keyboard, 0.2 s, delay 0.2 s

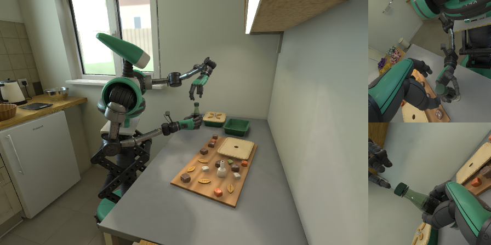R 84 400 1143, 61 -19 77, 77 -7 -63, 30, tips 15 26 124, 20 72 125, 4 71 124, -13 70 121, -28 73 109. L 77 270 1130, -1 100 0, 68 1 74, 62, tips 15 -9 124, 24 -85 125, 6 -86 125, -10 -40 66, -21 -39 60. Base. Camera 540, 0 36 93, 100 0 0

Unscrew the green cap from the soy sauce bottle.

R> x15 B 2 0 0.1
